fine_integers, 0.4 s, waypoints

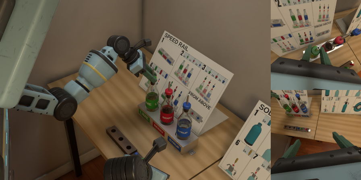R 441 -51 1069, 49 42 -76, 65 -76 0, 110. L 608 457 980, 64 -17 -75, -27 -96 0, 28. Base. Camera 247 -536 1794, 21 74 -64, 96 -28 0
44108,-5122,106938,-25761,-9456,-9485,11000,60792,45718,98006,28344,-3852,10641,2827,0,0,0

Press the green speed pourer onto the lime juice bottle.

44266,-5040,107109,-25764,-9470,-9513,11000,60836,45705,97911,28468,-3736,10462,4227,39,-6,0
